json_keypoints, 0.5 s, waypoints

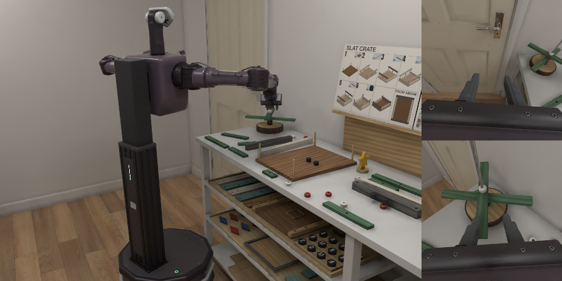R 615 -261 170, 65 41 -64, 54 -84 0, 40. L 530 258 316, 80 -30 -52, -35 -94 0, 44. Base. Camera -1108 -1533 668, 66 68 -30, 71 -71 -4
{"right": {"points": [536.8, -310.2, 246.1, 598.9, -235.3, 169.6, 631.2, -286.3, 169.8]}, "left": {"points": [434.2, 294.3, 378.6, 518.5, 228.3, 315.6, 541.2, 288.2, 315.8]}, "base": [0.0, 0.0, 0.000]}

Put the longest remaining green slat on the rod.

{"right": {"points": [523.9, -440.8, 227.7, 549.0, -338.1, 163.4, 601.0, -368.8, 163.1]}, "left": {"points": [404.3, 176.0, 306.6, 447.3, 84.2, 234.8, 493.7, 128.4, 234.6]}, "base": [-0.2, -0.1, 0.000]}
